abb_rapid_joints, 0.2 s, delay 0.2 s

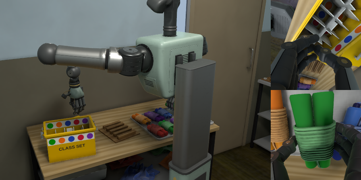R joints 73 56 -121 58 -45 15 12, 485 -565 68, 0 2 -100, 3 100 2, 68, tips 0 -44 145, 23 42 147, 0 42 147, -23 42 147. L joints 101 52 -114 110 -73 2 -23, 488 281 286, 0 -1 -100, 98 19 0, 0, tips 0 5 143, 23 -3 146, 0 -9 149, -23 -3 146. Torso joints 930. Base. Camera -862 1020 963, 71 -62 -35, -66 -75 -1
T_ROB_R: MoveAbsJ [72.5,56.4,-121.3,57.7,-44.6,15.2,11.7], vmax, fine, tool0;
T_ROB_R: g_MoveTo 68.0;
T_ROB_R: Set_thumb [0.0,-43.9,144.8];
T_ROB_R: Set_index [23.0,41.9,146.6];
T_ROB_R: Set_middle [0.0,41.8,146.6];
T_ROB_R: Set_ring [-23.0,41.7,146.5];
T_ROB_L: MoveAbsJ [101.0,51.6,-113.8,109.6,-73.0,1.6,-22.5], vmax, fine, tool0;
T_ROB_L: g_MoveTo 0.0;
T_ROB_L: Set_thumb [0.0,4.6,143.0];
T_ROB_L: Set_index [23.0,-2.9,146.0];
T_ROB_L: Set_middle [0.0,-8.8,148.9];
T_ROB_L: Set_ring [-23.0,-3.0,146.0];
Set_torso [930.0];
Set_base [0.0,0.0,0.0];

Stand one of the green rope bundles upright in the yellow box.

T_ROB_R: MoveAbsJ [81.7,62.9,-123.7,71.3,-45.4,20.4,4.6], vmax, fine, tool0;
T_ROB_R: g_MoveTo 53.5;
T_ROB_R: Set_thumb [0.0,-12.9,138.1];
T_ROB_R: Set_index [23.0,23.2,144.6];
T_ROB_R: Set_middle [0.0,23.2,144.6];
T_ROB_R: Set_ring [-23.0,23.0,143.6];
T_ROB_L: MoveAbsJ [111.2,43.2,-117.4,111.2,-73.2,10.9,-19.2], vmax, fine, tool0;
T_ROB_L: Set_thumb [0.0,5.1,144.0];
T_ROB_L: Set_index [23.0,-2.6,146.0];
T_ROB_L: Set_middle [0.0,-4.6,147.2];
T_ROB_L: Set_ring [-23.0,-2.7,145.9];
Set_torso [929.1];
Set_base [-0.1,-0.1,0.0];
